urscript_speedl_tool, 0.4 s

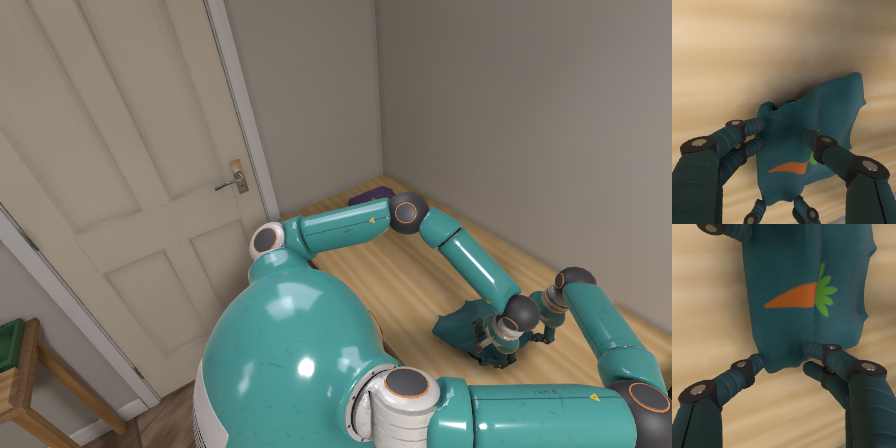R 401 826 586, -16 95 26, -40 -30 87, 38, tips 0 -28 145, 12 27 147, -12 27 146. L 287 825 534, -4 95 31, -40 -30 87, 39, tips 0 28 146, 12 -27 146, -12 -27 146. Base. Camera 1654, -7 59 80, 99 12 0

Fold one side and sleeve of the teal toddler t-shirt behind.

speedl(in_tool([0.000, 0.035, -0.064, 0.25, 0.01, 0.02]), a=5) # right
rq_move(178) # right
set_thumb([0.000, 0.000, 0.000]) # right
set_index([0.000, 0.000, 0.000]) # right
set_middle([0.000, 0.000, 0.000]) # right
speedl(in_tool([-0.006, 0.032, -0.063, 0.22, 0.01, -0.02]), a=5) # left
rq_move(177) # left
set_thumb([0.000, 0.000, 0.000]) # left
set_index([0.000, 0.000, 0.000]) # left
set_middle([0.000, 0.000, 0.000]) # left
set_base([0.000, 0.000, 0.000])
